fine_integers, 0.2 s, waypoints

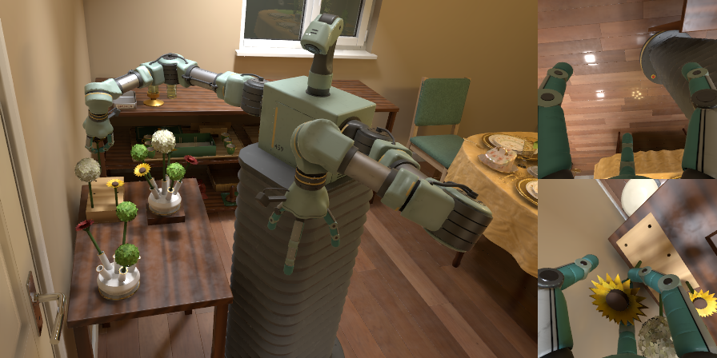R 395 -637 217, -5 -34 -94, 10 93 -34, 31, tips 0 -50 147, 9 4 146, -9 4 145. L 354 280 378, 0 0 -100, 0 -100 0, 142, tips 0 82 147, 71 -41 147, -71 -41 147. Base. Camera 930 727 940, -62 -60 -50, -73 67 10
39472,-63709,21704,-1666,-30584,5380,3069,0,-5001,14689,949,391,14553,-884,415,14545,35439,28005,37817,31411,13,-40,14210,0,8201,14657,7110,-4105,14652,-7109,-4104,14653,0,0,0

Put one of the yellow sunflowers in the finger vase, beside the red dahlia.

40358,-57348,25934,370,-30494,5321,1620,0,-5020,14689,62,289,14175,-16,364,14175,35433,28018,37817,31408,12,-33,14210,0,8202,14656,7110,-4105,14652,-7109,-4104,14653,19,-8,-3
